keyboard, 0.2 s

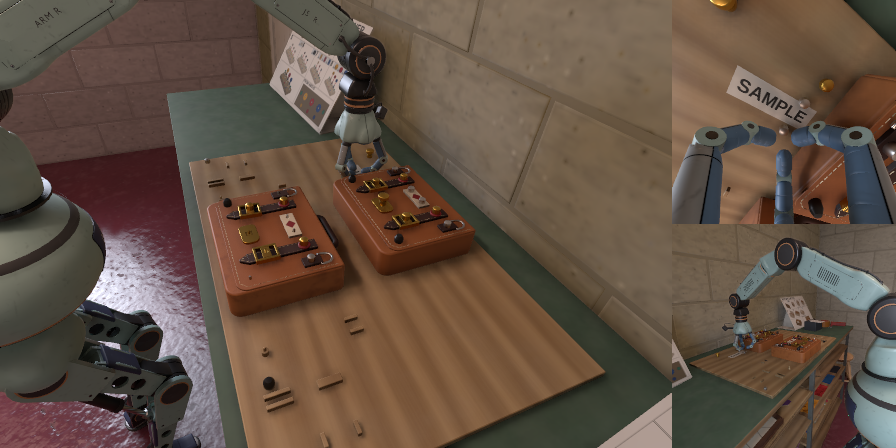R 58 464 751, 2 100 -4, 39 -5 -92, 19, tips 0 -18 133, 15 9 132, -15 9 133. Base. Camera 503, 2 63 78, 100 -3 0

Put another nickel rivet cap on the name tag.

> f14
